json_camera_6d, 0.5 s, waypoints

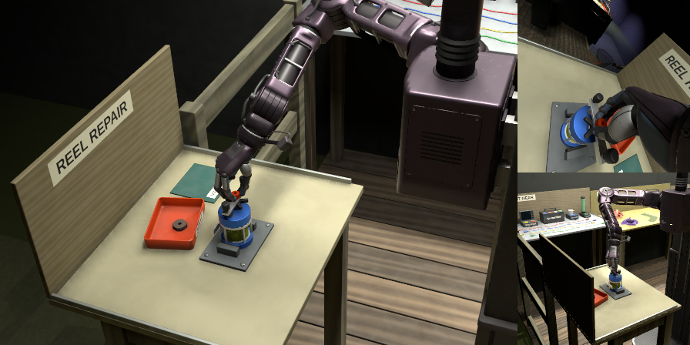R -47 45 1540, 7 81 59, -89 32 -32, 12, tips 12 27 104, 20 49 105, 6 54 105, -9 34 54, -18 33 49. Base. Camera 1075, -6 -80 -59
{"arm": {"position": [-0.047, 0.045, 1.540], "rotation": [0.446, 0.501, -0.742, -0.892, 0.315, -0.324], "gripper": 0.012, "thumb": [0.012, 0.027, 0.104], "index": [0.020, 0.049, 0.105], "middle": [0.006, 0.054, 0.105], "ring": [-0.009, 0.034, 0.054], "little": [-0.018, 0.033, 0.049]}, "base": [0.000, 0.000, 0.000]}

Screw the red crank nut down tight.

{"arm": {"position": [-0.049, 0.043, 1.540], "rotation": [-0.588, 0.504, -0.632, -0.806, -0.307, 0.506], "gripper": 0.000, "thumb": [0.014, 0.037, 0.102], "index": [0.019, 0.044, 0.103], "middle": [0.005, 0.049, 0.103], "ring": [-0.009, 0.034, 0.050], "little": [-0.017, 0.033, 0.046]}, "base": [0.000, 0.000, 0.000]}
